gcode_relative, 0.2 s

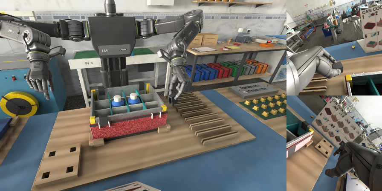R 493 -296 206, 0 0 -100, 100 0 0, 32, tips 13 8 104, 13 70 105, 5 37 62, -8 34 55, -18 33 50. L 618 167 194, 16 -38 -91, -95 -32 -3, 8, tips 13 -23 104, 13 -50 106, 6 -38 52, -8 -35 47, -18 -35 43. Base. Camera 1034 -86 482, -82 25 -52, 28 96 1

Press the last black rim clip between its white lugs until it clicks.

T2 G91 G1 X-5.4 Y-29.0 Z-0.2 A0.2 B1.0 C-8.1 S0.0
